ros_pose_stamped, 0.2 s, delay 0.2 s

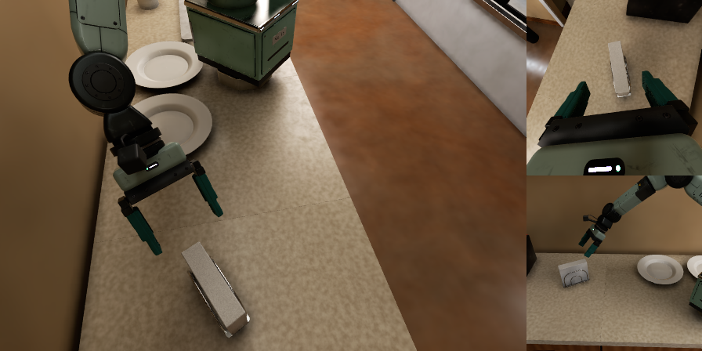R 594 325 210, 23 64 -73, 94 -34 0, 94. Camera 680 519 615, -47 -30 -83, -55 83 1
pose: {position: {x: 0.5937, y: 0.3253, z: 0.2098}, orientation: {x: -0.764, y: -0.532, z: -0.299, w: 0.211}}
gripper: {position: 0.0940}

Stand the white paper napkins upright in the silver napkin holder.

pose: {position: {x: 0.5915, y: 0.3225, z: 0.2127}, orientation: {x: -0.763, y: -0.533, z: -0.297, w: 0.212}}
